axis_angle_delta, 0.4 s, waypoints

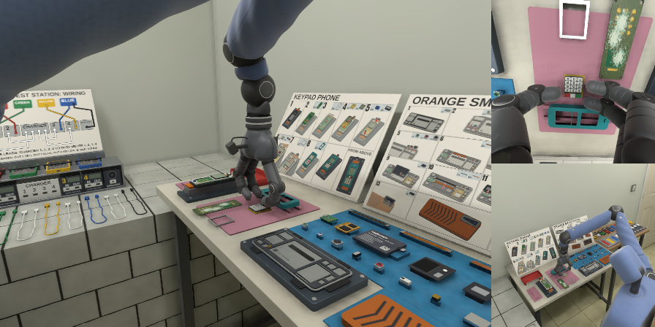R 691 -157 25, 0 1 -100, 17 99 1, 37, tips 0 -30 158, 15 29 160, -15 29 160. Base. Camera 210 -685 303, 62 74 -25, 76 -65 -3

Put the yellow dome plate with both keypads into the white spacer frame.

position: 0.0 0.1 -1.7; rotation: 0.77 -0.64 0.00 0.5; gripper: 3.8; thumb: 0.0 0.0 0.0; index: 0.0 0.0 0.0; middle: 0.0 0.0 0.0
base: 0.0 0.0 0.0
